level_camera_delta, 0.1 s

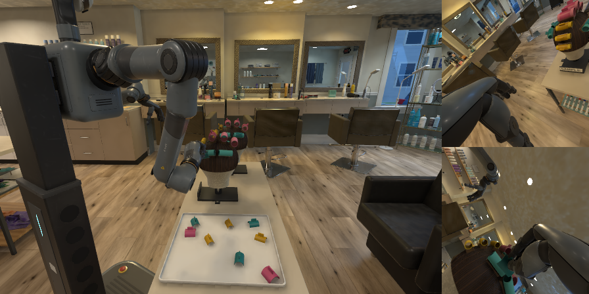R -81 288 825, 42 35 84, -24 -85 48, 0, tips 16 37 123, 24 53 125, 6 52 125, -14 42 57. L -394 236 1266, 0 100 0, -51 0 -86, 96, tips 17 13 122, 29 -106 123, 6 -107 125, -18 -107 121. Base. Camera 568, 0 30 95, 100 1 0

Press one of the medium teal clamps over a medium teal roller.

R501498516508513504500t502519493i499490496m500491495r500499501 L500500500500500500500 B500500500
